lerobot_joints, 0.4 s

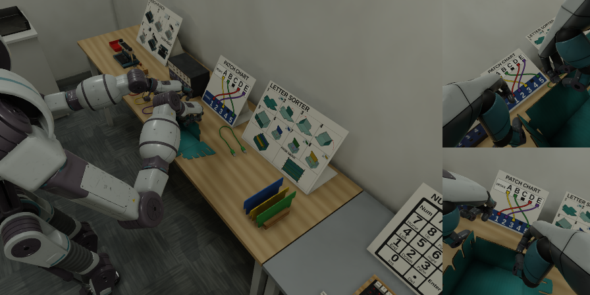R joints 35 10 -45 96 -2 -76 57, 672 90 83, 7 17 -98, 99 -11 5, 0, tips 23 54 129, 27 73 134, 9 56 79. L joints 20 31 -19 102 23 -42 12, 715 226 96, 36 -10 -93, -90 24 -37, 24, tips 24 -28 133, 25 -89 135, 8 -55 93. Torso joints 557. Base. Camera 77 -884 1052, 44 56 -70, 79 -62 0
{"right_j1.pos": 34.8, "right_j2.pos": 9.6, "right_j3.pos": -44.9, "right_j4.pos": 96.4, "right_j5.pos": -1.6, "right_j6.pos": -75.7, "right_j7.pos": 56.8, "right_grip.pos": 0, "right_thumb_x.pos": 23.1, "right_thumb_y.pos": 54.1, "right_thumb_z.pos": 129.5, "right_index_x.pos": 27.5, "right_index_y.pos": 73.2, "right_index_z.pos": 133.8, "right_middle_x.pos": 8.5, "right_middle_y.pos": 55.5, "right_middle_z.pos": 78.7, "left_j1.pos": 20.4, "left_j2.pos": 31.2, "left_j3.pos": -19.5, "left_j4.pos": 101.8, "left_j5.pos": 23.3, "left_j6.pos": -42.3, "left_j7.pos": 11.8, "left_grip.pos": 20, "left_thumb_x.pos": 24.2, "left_thumb_y.pos": -27.7, "left_thumb_z.pos": 133.2, "left_index_x.pos": 24.9, "left_index_y.pos": -88.8, "left_index_z.pos": 134.9, "left_middle_x.pos": 8.2, "left_middle_y.pos": -54.7, "left_middle_z.pos": 93.3, "t1.pos": 557.3, "forward.pos": 0.0, "left.pos": 0.0, "turn_left.pos": 0.0}

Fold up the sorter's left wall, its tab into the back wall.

{"right_j1.pos": 34.8, "right_j2.pos": 9.6, "right_j3.pos": -45.0, "right_j4.pos": 95.6, "right_j5.pos": -1.3, "right_j6.pos": -75.2, "right_j7.pos": 56.7, "right_grip.pos": 0, "right_thumb_x.pos": 27.9, "right_thumb_y.pos": 69.9, "right_thumb_z.pos": 121.5, "right_index_x.pos": 30.9, "right_index_y.pos": 55.0, "right_index_z.pos": 123.9, "right_middle_x.pos": 8.5, "right_middle_y.pos": 55.0, "right_middle_z.pos": 79.4, "left_j1.pos": 20.9, "left_j2.pos": 29.6, "left_j3.pos": -19.9, "left_j4.pos": 102.0, "left_j5.pos": 21.4, "left_j6.pos": -43.4, "left_j7.pos": 12.3, "left_grip.pos": 20, "left_thumb_x.pos": 23.9, "left_thumb_y.pos": -27.8, "left_thumb_z.pos": 133.1, "left_index_x.pos": 25.3, "left_index_y.pos": -88.3, "left_index_z.pos": 135.0, "left_middle_x.pos": 8.2, "left_middle_y.pos": -54.7, "left_middle_z.pos": 93.2, "t1.pos": 556.3, "forward.pos": 0.2, "left.pos": -0.1, "turn_left.pos": 0.0}
